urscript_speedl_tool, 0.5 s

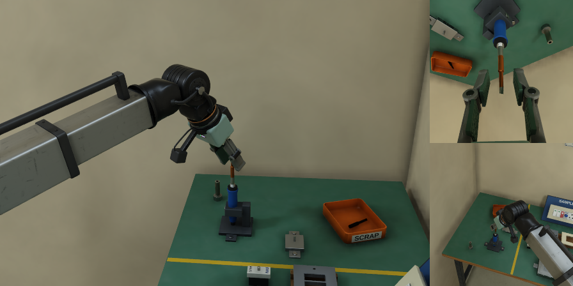R 22 481 942, 37 87 34, -67 0 74, 33. Camera 1459, -1 42 91, 100 3 0

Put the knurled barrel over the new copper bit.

speedl(in_tool([-0.077, 0.066, -0.063, -0.02, 0.32, -0.08]), a=5)
rq_move(159)
